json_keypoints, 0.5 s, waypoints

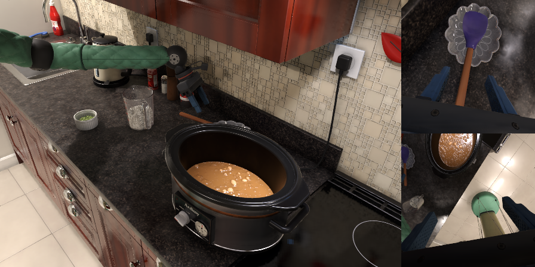R 796 158 1594, 0 0 -100, 0 -100 0, 110. L 887 652 1022, 48 -20 -85, -37 -93 0, 60. Camera 923 -483 1670, -3 82 -57, 100 4 1
{"right": {"points": [796.3, 158.4, 1713.6, 796.0, 223.1, 1593.5, 796.0, 93.1, 1593.8]}, "left": {"points": [828.9, 675.4, 1123.9, 872.1, 614.8, 1021.6, 902.0, 689.1, 1021.5]}}

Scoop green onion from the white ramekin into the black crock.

{"right": {"points": [796.4, 158.1, 1713.7, 796.2, 222.9, 1593.6, 796.1, 92.9, 1593.8]}, "left": {"points": [818.0, 678.5, 1049.5, 861.1, 617.8, 947.2, 891.0, 692.1, 947.1]}}
